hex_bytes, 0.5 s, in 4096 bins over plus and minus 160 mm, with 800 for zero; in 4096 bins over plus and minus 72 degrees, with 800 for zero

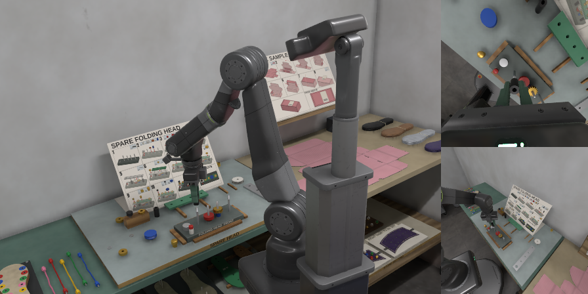R -138 750 1327, 0 100 0, 11 0 99, 18. Base. Camera 1699, -3 39 92, 100 7 0

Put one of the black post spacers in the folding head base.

8017F7927800800800FFA800800800
